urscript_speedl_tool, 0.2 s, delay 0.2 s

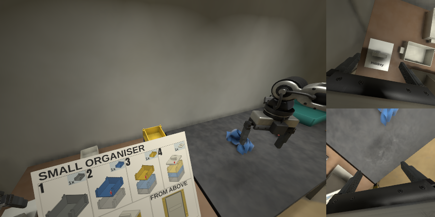R 353 320 346, 1 100 5, 99 0 -14, 110. L -481 433 178, -15 93 33, 91 0 42, 110. Base. Head -5 27. Camera 1387, 0 46 89, 100 0 0

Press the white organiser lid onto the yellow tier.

speedl(in_tool([0.000, 0.000, 0.000, 0.00, 0.00, 0.00]), a=5) # right
rq_move(0) # right
speedl(in_tool([-0.013, -0.006, 0.098, -0.01, 0.00, 0.02]), a=5) # left
rq_move(58) # left
set_base([0.000, 0.000, 0.00])
set_head([0.00, 0.00])
